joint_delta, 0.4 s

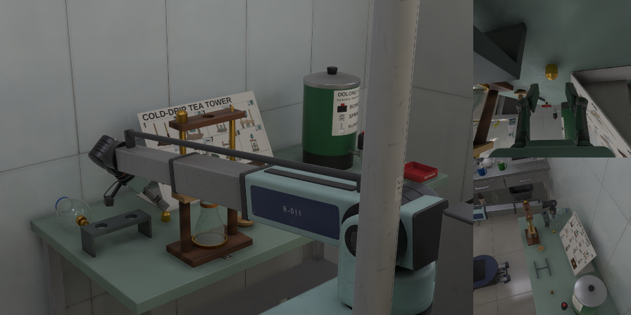R joints -2 83 225 225 -39 -92 103, 927 -114 62, -11 -63 -77, 98 -17 0, 48. Torso joints 684. Base. Camera -512 799 791, 72 -60 -33, -64 -77 0

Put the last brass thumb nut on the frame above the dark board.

R507480501501499520507500
